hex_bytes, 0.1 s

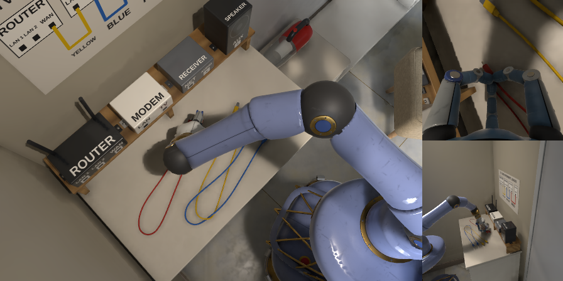R -43 966 324, 12 83 55, -18 56 -81, 2, tips 0 -7 129, 9 4 131, -9 3 131. Camera 996, -1 96 28, 100 1 0

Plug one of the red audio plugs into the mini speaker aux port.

8027F67F87ED7FD7F1FFF8008008007EF7FC7FD800800800
